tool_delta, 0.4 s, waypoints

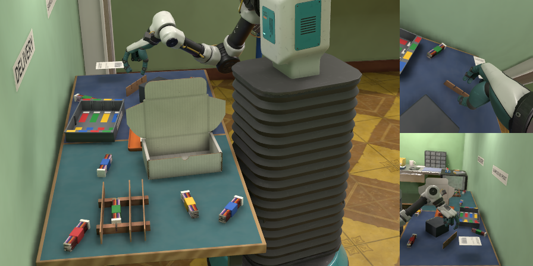R -249 787 2065, -7 100 -1, -93 -6 37, 42, tips 15 19 124, 24 75 125, 6 75 125, -10 40 66, -21 39 60. Base. Camera 881, 0 46 89, 100 1 0

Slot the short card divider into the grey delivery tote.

R461499518506495510500t500500500i500500500m500500500r500500500l500500500 B500500500
